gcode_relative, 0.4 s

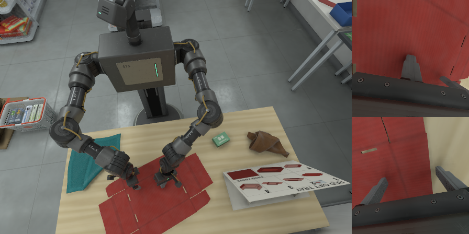R 600 -129 27, 5 2 -100, -95 -32 -5, 110. L 662 18 17, 36 -28 -89, 28 -88 39, 0. Base. Camera 756 98 995, -45 5 -89, 15 99 -2

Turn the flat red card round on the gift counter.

T1 G91 G1 X2.4 Y2.5 Z-7.1 A-0.4 B0.6 C0.2 S110.0
